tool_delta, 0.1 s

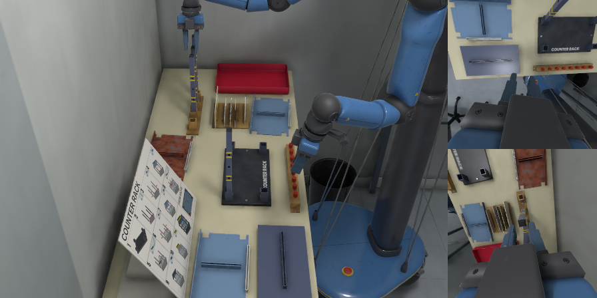R -127 911 1740, -1 98 -20, -100 0 5, 29. L 209 964 1116, -24 97 10, 26 -3 97, 25. Base. Camera 1246, 0 63 78, 100 0 0

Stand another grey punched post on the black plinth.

R500500519 L500500500500500500500 B500500500
